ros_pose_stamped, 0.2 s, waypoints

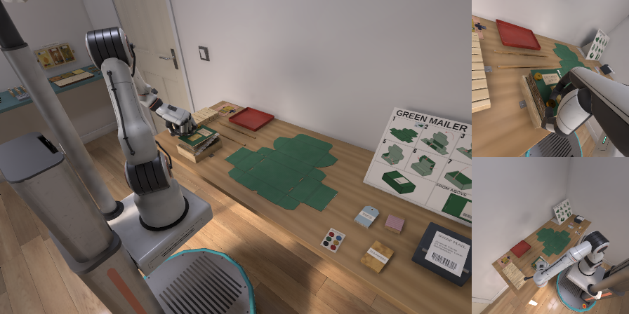R 407 317 89, 1 1 -100, 63 -78 0, 7, tips 24 45 155, 25 85 156, 9 62 91, -14 58 81, -31 58 73. Base. Camera -175 -634 749, 55 58 -60, 67 -74 -10
pose: {position: {x: 0.4067, y: 0.3173, z: 0.0895}, orientation: {x: -0.943, y: -0.333, z: -0.009, w: 0.003}}
gripper: {position: 0.0069}
thumb: {thumb_x: 0.0240, thumb_y: 0.0454, thumb_z: 0.1546}
index: {index_x: 0.0254, index_y: 0.0853, index_z: 0.1555}
middle: {middle_x: 0.0093, middle_y: 0.0620, middle_z: 0.0908}
ring: {ring_x: -0.0139, ring_y: 0.0583, ring_z: 0.0810}
little: {little_x: -0.0306, little_y: 0.0583, little_z: 0.0734}
base: {forward: 0.0000, left: 0.0000, turn_left: 0.000}

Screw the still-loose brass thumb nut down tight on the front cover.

pose: {position: {x: 0.4056, y: 0.3179, z: 0.0888}, orientation: {x: -0.994, y: -0.107, z: 0.000, w: 0.000}}
gripper: {position: 0.0000}
thumb: {thumb_x: 0.0256, thumb_y: 0.0526, thumb_z: 0.1518}
index: {index_x: 0.0259, index_y: 0.0816, index_z: 0.1533}
middle: {middle_x: 0.0093, middle_y: 0.0633, middle_z: 0.0893}
ring: {ring_x: -0.0143, ring_y: 0.0596, ring_z: 0.0799}
little: {little_x: -0.0302, little_y: 0.0586, little_z: 0.0723}
